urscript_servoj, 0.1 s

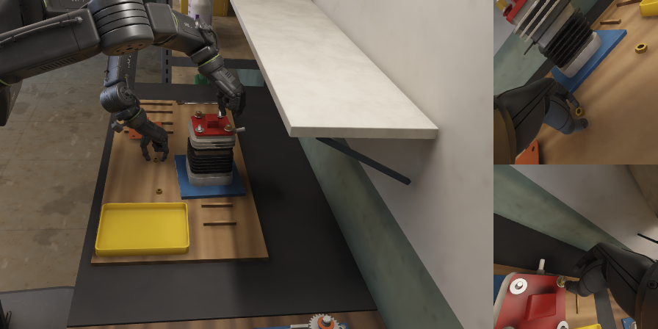R joints 114 8 -123 81 81 -73 104, 611 -43 226, 0 0 -100, 85 -52 0, 10, tips 13 23 105, 13 55 105, 5 36 63, -8 34 56, -18 33 50. L joints 89 31 -129 122 24 -65 110, 434 80 24, 0 1 -100, -99 15 0, 15, tips 12 -20 104, 13 -59 105, 5 -36 62, -8 -34 55, -18 -33 50. Torso joints 778. Base. Camera 370 -1063 751, 24 81 -54, 97 -22 10
servoj([1.9900, 0.1427, -2.1392, 1.4103, 1.4184, -1.2773, 1.8228]) # right
rq_move(224) # right
set_thumb([0.013, 0.023, 0.105]) # right
set_index([0.013, 0.055, 0.105]) # right
set_middle([0.005, 0.036, 0.063]) # right
set_ring([-0.008, 0.034, 0.056]) # right
set_little([-0.018, 0.033, 0.050]) # right
servoj([1.5533, 0.5354, -2.2449, 2.1259, 0.4220, -1.1429, 1.9271]) # left
rq_move(206) # left
set_thumb([0.012, -0.020, 0.104]) # left
set_index([0.013, -0.059, 0.105]) # left
set_middle([0.005, -0.036, 0.062]) # left
set_ring([-0.008, -0.034, 0.055]) # left
set_little([-0.018, -0.033, 0.050]) # left
set_torso([0.778])
set_base([0.000, 0.000, 0.0000])

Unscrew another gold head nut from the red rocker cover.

servoj([1.9548, 0.1531, -2.1569, 1.4323, 1.3734, -1.2427, 1.8429]) # right
rq_move(223) # right
set_thumb([0.013, 0.023, 0.104]) # right
set_ring([-0.008, 0.035, 0.055]) # right
set_little([-0.017, 0.033, 0.050]) # right
servoj([1.5520, 0.5349, -2.2453, 2.1243, 0.4208, -1.1422, 1.9274]) # left
rq_move(202) # left
set_thumb([0.013, -0.019, 0.104]) # left
set_index([0.012, -0.059, 0.106]) # left
set_middle([0.005, -0.037, 0.062]) # left
set_base([0.000, 0.000, 0.0001])
